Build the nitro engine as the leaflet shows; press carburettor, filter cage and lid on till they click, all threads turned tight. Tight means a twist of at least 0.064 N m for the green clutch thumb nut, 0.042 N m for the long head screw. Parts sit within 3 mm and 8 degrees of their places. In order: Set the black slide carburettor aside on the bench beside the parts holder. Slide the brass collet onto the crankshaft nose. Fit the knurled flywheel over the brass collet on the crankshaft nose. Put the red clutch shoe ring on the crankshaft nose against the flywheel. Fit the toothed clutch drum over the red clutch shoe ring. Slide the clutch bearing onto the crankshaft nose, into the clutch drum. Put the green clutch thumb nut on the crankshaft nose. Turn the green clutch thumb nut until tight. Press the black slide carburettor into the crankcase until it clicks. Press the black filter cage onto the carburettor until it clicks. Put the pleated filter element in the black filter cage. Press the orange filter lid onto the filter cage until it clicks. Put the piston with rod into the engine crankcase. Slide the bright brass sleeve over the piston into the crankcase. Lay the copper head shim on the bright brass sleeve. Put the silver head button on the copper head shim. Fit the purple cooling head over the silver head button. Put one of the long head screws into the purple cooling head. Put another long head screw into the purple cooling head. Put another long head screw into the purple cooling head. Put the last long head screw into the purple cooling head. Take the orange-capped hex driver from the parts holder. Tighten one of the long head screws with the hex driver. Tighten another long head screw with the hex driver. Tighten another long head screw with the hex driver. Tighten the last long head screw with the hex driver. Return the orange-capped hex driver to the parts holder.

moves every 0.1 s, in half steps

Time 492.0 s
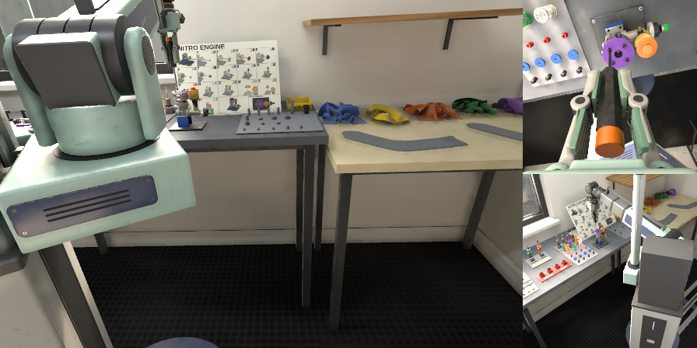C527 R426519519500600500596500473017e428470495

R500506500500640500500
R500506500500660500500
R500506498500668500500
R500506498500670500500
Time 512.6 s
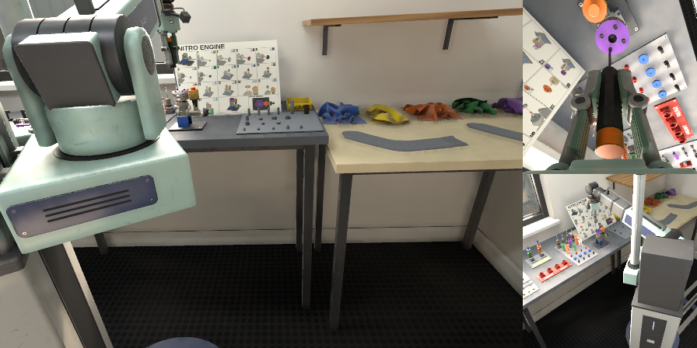C527 R426520519501600501439501421017e428470495

R500508500500664502500
R500508500500668502500
R500508500498664502500
R500508500498638502500
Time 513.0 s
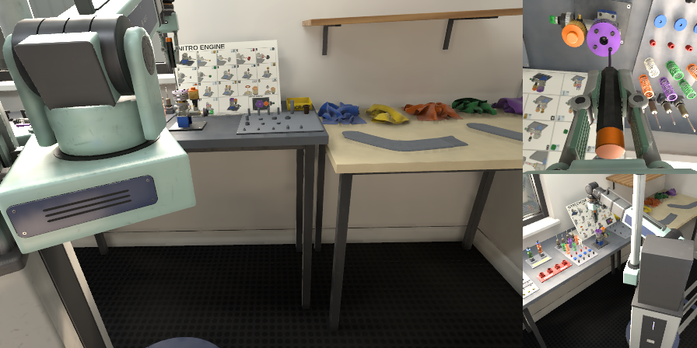C527 R427520519500600500400501495017e428470495

R500508500500606502500
R500508500500580500500
R498508500500566500500
R498508502500560500500
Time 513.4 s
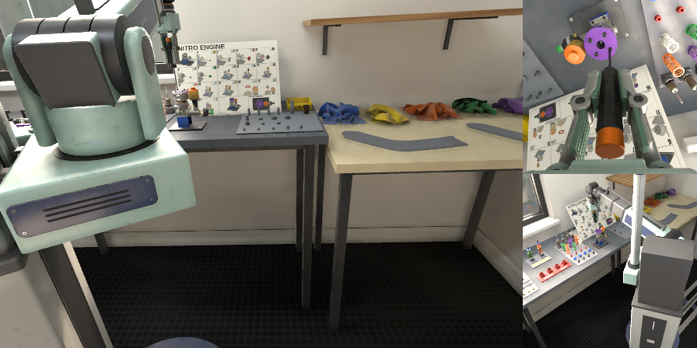C527 R426520519501600500408500539017e428470495

R498508502500564502500
R500508500500590502500
R500508500500622502500
R500508500500650502500
